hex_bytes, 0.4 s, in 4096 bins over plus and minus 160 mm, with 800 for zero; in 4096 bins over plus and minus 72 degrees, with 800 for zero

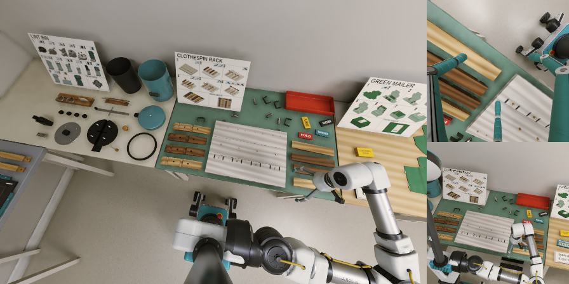R 443 820 84, 0 100 0, -100 0 8, 146, tips 0 -79 200, 69 40 200, -69 40 200. Base. Camera 1723, -1 93 36, 100 1 0

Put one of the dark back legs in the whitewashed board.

633C4B8177FB7F46A75BC8008BC8007617A77FF8A67B07FF800800800
